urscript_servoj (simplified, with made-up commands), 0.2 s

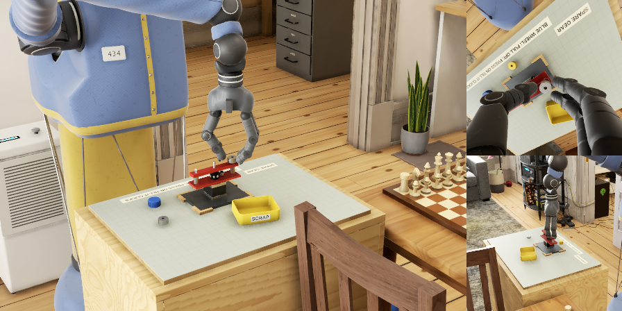R joints 119 15 -110 106 -72 23 123, 696 47 121, 0 -1 -100, 56 83 -1, 25, tips 0 -24 177, 15 23 179, -15 23 178. Torso joints 525. Camera 2249 -754 894, -81 42 -41, 47 88 -1
servoj([2.0777, 0.2654, -1.9206, 1.8471, -1.2485, 0.4043, 2.1489])
rq_move(213)
set_thumb([0.000, -0.024, 0.177])
set_index([0.015, 0.023, 0.179])
set_middle([-0.015, 0.023, 0.178])
set_torso([0.525])

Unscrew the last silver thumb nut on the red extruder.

servoj([2.0491, 0.2721, -1.8829, 1.8408, -1.2887, 0.3924, 2.5577])
rq_move(231)
set_thumb([0.000, -0.019, 0.177])
set_index([0.015, 0.017, 0.179])
set_middle([-0.015, 0.017, 0.178])
